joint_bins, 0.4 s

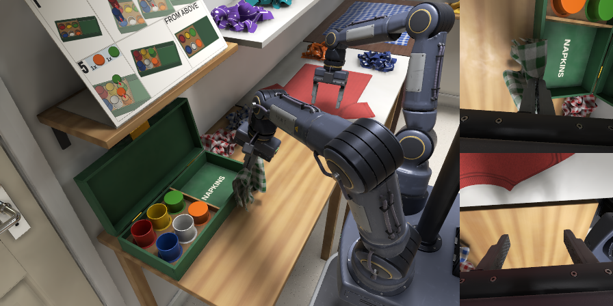R joints 5 9 -24 96 3 75 -120, 376 -360 108, 0 34 -94, -100 0 0, 80. L joints -9 14 22 102 -35 63 -49, 448 116 160, 31 0 -95, 95 -2 31, 3. Torso joints 331. Base. Camera 93 744 802, 42 -65 -64, -87 -49 -8

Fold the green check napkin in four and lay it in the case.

128 128 128 128 128 128 128 185 137 149 134 104 119 131 124 10 128 128 128 128
